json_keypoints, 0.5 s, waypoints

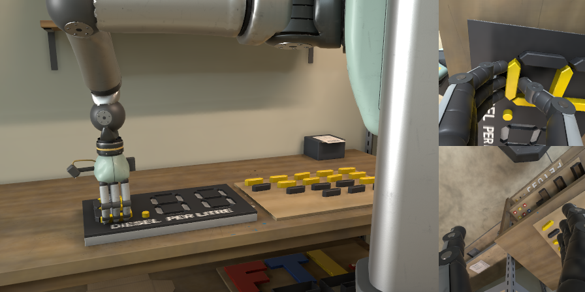R 396 -144 277, 0 0 -100, 0 100 0, 126, tips 0 -75 145, 23 74 147, 0 74 147, -23 74 147. L 139 652 47, -1 0 -100, 79 61 -1, 14, tips 0 17 145, 23 -14 147, 0 -15 147, -23 -16 147. Base. Camera -683 144 425, 93 28 -23, 29 -96 -1
{"right": {"points": [396.7, -143.7, 396.7, 396.4, -217.0, 276.9, 396.4, -70.9, 276.6], "thumb": [0.0, -75.3, 145.1], "index": [23.0, 73.6, 146.7], "middle": [0.0, 73.6, 146.7], "ring": [-23.0, 73.6, 146.7]}, "left": {"points": [139.6, 652.4, 166.8, 152.4, 662.9, 46.7, 125.2, 641.9, 46.9], "thumb": [0.0, 17.0, 144.6], "index": [23.0, -14.3, 146.8], "middle": [0.0, -15.1, 146.7], "ring": [-23.0, -15.9, 146.6]}, "base": [0.0, 0.0, 0.000]}

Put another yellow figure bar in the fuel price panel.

{"right": {"points": [396.6, -144.8, 396.7, 396.4, -217.9, 276.7, 396.4, -71.8, 276.6]}, "left": {"points": [142.7, 648.5, 186.2, 165.8, 666.9, 66.0, 117.8, 629.9, 66.4], "thumb": [0.0, 30.7, 144.6], "index": [23.0, -28.0, 146.8], "middle": [0.0, -27.8, 146.8], "ring": [-23.0, -26.6, 146.6]}, "base": [-0.2, -0.2, 0.000]}
